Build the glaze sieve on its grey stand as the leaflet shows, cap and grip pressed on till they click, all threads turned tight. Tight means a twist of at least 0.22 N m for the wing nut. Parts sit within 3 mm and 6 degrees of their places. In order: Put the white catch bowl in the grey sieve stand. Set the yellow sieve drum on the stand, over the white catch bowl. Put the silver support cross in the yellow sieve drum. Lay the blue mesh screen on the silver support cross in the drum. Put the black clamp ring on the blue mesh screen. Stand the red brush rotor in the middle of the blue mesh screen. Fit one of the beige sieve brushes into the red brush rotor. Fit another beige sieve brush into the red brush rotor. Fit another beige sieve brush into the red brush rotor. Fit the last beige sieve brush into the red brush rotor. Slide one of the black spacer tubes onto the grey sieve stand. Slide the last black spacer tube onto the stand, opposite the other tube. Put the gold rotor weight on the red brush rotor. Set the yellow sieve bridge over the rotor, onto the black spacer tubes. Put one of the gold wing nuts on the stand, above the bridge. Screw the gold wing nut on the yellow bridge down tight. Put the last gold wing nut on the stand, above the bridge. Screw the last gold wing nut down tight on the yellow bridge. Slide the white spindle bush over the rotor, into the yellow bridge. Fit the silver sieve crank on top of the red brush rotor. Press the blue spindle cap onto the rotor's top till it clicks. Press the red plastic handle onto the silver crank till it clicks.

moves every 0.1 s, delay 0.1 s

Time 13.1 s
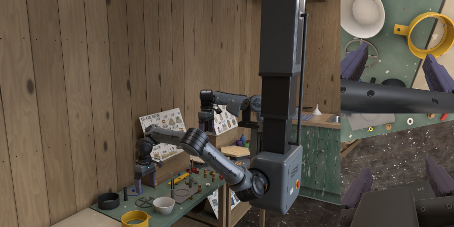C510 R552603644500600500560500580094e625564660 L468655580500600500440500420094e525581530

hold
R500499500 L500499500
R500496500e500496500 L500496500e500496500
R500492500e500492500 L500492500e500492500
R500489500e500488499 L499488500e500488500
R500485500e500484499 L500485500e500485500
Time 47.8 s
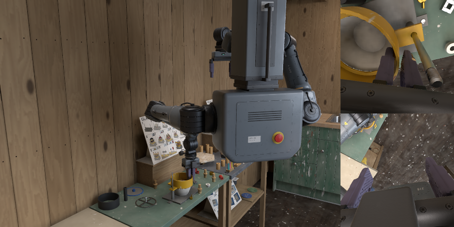C510 R570522629500600500599500515094e634483589 L529673647499600499590501543016e482562608

hold
L500491500e500491501
L500479500
L500464500
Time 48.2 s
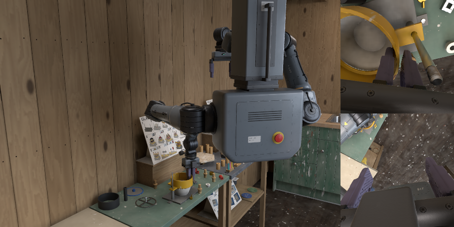C510 R570522629500600500599500515094e634483589 L529670646499600499590501543016e482559607

L500454499
L499450500
L496454498500499500510
L486466493500498500500
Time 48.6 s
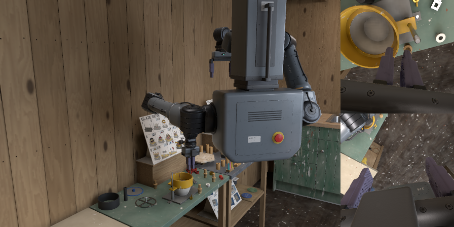C510 R570522629500600500599500515094e634483589 L528650646499600500590501543016e477547604

L473479486499498500500e477486480
L462490481499497500500e470491473
L456499479500495500500e468498469
L454507477500495500500e467504466
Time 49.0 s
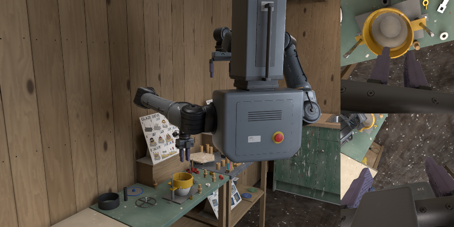C510 R570522629500600500599500515094e634483589 L515642640499600500588501547026e464543593

L454512478500496500500e470507466
L457520479500496500500e475511469
L460527481500496500500e479514472
L463532482500496500500e483518476
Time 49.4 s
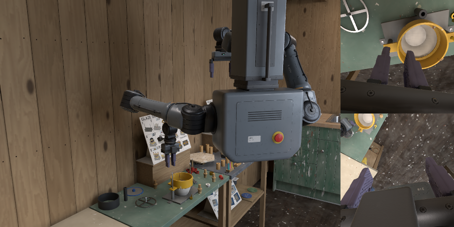C510 R570522629500600500599500515094e634483589 L495649631500600500585500553026e452548579

L464534483500496500500e483525474
L464535482501496500500e486524474
L464535482501497500500e489518477
L465534484500497500500e492519479
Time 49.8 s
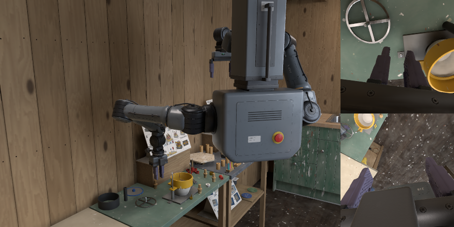C510 R570522629500600500599500515094e634483589 L478664624500600500581500558026e446557568

L467533484500496500500e493519481
L474526487
L482517491501499500500
L491508497501499500500
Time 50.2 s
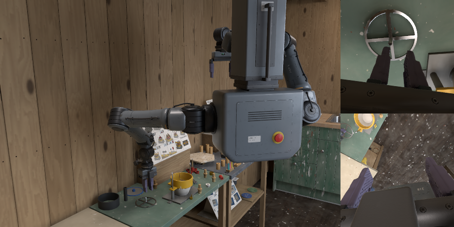C510 R570522629500600500599500515094e634482589 L465677618500600500579500561026e444563562

L497503498
hold
hold
L500505500
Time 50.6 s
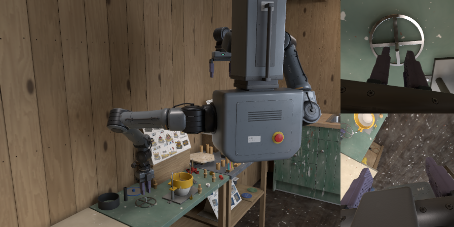C510 R570522629500600500599500515094e634482589 L464679617500600500579500562026e443564562

L500512500
L500519500
L500523500
L500521500
